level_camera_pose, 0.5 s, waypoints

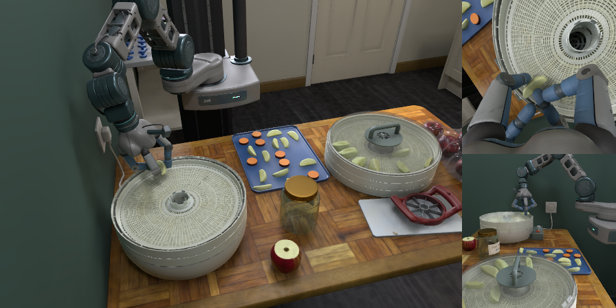R -239 615 762, 22 97 12, -86 25 -45, 12, tips 0 -35 162, 20 0 125, 0 -3 146, -20 0 125. Base. Camera 772, -3 60 80, 100 5 0
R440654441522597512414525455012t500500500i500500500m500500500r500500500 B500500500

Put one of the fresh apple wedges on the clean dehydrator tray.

R440661440521597511414524455000t500503499m500497498
